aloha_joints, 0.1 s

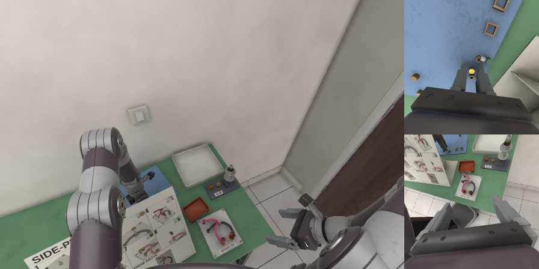R joints 53 10 28 137 65 43 12, 266 -233 255, 36 55 -75, 79 -61 -7, 94. L joints 13 70 -3 103 0 10 122, 441 278 31, 0 0 -100, -70 -71 0, 24. Torso joints 809. Base. Camera 25 1 888, 72 1 -70, 1 -100 0
[0.231, 1.222, -0.049, 1.793, -0.005, 0.178, 2.138, 0.26, 0.931, 0.177, 0.491, 2.399, 1.139, 0.746, 0.216, 1.00, 0.809, 0.000, 0.000, 0.000]

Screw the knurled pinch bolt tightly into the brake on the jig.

[0.230, 1.231, -0.049, 1.784, -0.008, 0.178, 2.142, 0.26, 0.931, 0.177, 0.491, 2.399, 1.139, 0.746, 0.215, 1.00, 0.809, 0.000, 0.000, 0.000]
